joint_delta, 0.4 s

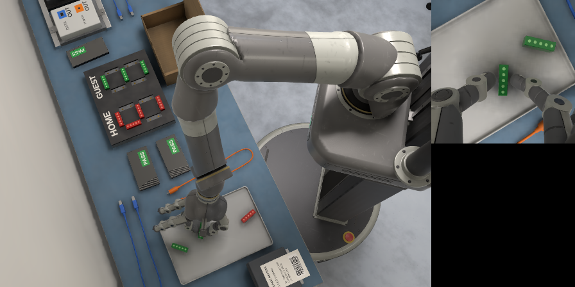R joints -20 64 18 121 -12 -17 41, 367 347 33, 1 39 -92, 100 9 5, 20, tips 0 -23 176, 30 125 156, 0 21 178, -30 123 158. Torso joints 943. Camera 285 505 1365, 8 -30 -95, -97 -25 0

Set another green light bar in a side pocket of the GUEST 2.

R499500499501501499500490t500505500i500500500m500495500r500501499
